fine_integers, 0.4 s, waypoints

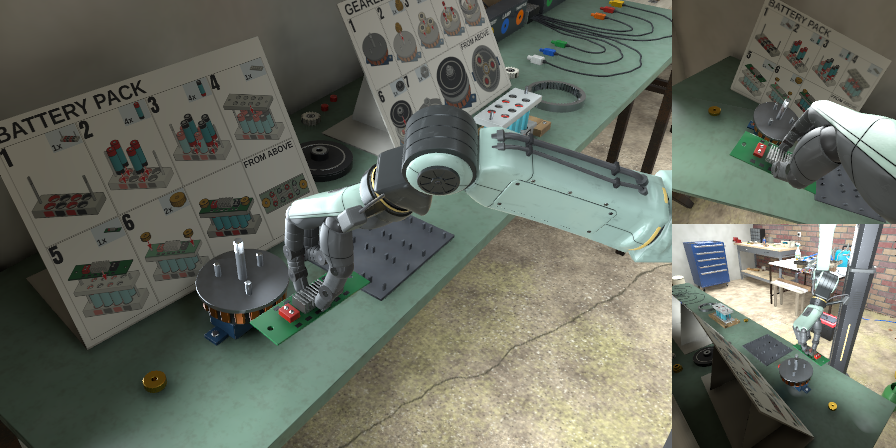R 61 515 90, -16 13 -98, 64 77 0, 8, tips 19 36 148, 21 74 150, 8 54 76, -14 51 67. Base. Camera -537 393 642, 79 12 -60, 14 -99 -1
6127,51499,9049,-10005,-27629,-1056,829,1916,3646,14836,2095,7363,15011,834,5408,7628,-1412,5134,6732,0,0,0

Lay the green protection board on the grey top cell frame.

14345,47551,10115,-9692,-27783,-976,0,2112,5625,14261,2417,5468,14415,829,5358,7681,-1415,5126,6768,-5,-1,1
